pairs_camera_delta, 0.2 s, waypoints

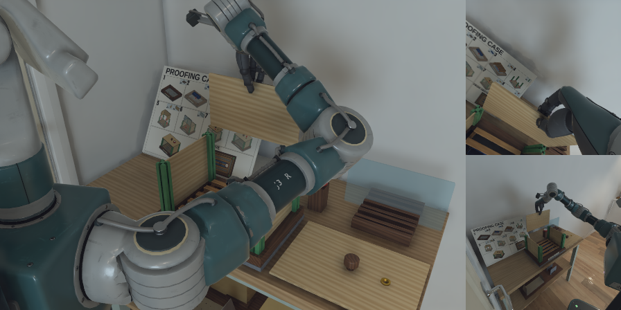R 46 -162 944, 6 84 54, 54 -48 69, 0, tips 15 39 124, 24 52 126, 7 53 125, -10 43 56, -22 42 51. Base. Camera 662, -1 -87 -49

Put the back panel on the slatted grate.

position x=-9 y=+5 z=+2 rotation rx=-0.1 ry=-0.2 rz=+0.1 thumb thumb_x=+3 thumb_y=+19 thumb_z=-7 index index_x=-3 index_y=-10 index_z=-4 middle middle_x=-1 middle_y=-8 middle_z=-4 ring ring_x=+0 ring_y=+0 ring_z=+0 little little_x=+1 little_y=-1 little_z=+1 | base forward=+0 left=+0 turn_left=+0.0
